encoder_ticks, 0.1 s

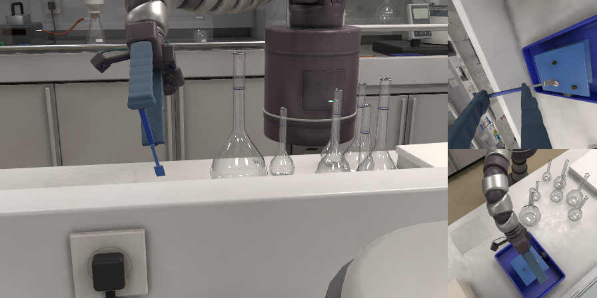R joints 56 34 -8 -5 29 21 -129, 784 -504 210, 72 0 -69, -69 15 -71, 82. Torso joints 305. Camera 1618 -504 439, -95 13 -29, 14 99 0
2688,2440,1959,1990,2377,2288,581,82,305

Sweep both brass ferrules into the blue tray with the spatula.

2615,2445,2009,1984,2418,2290,481,72,306
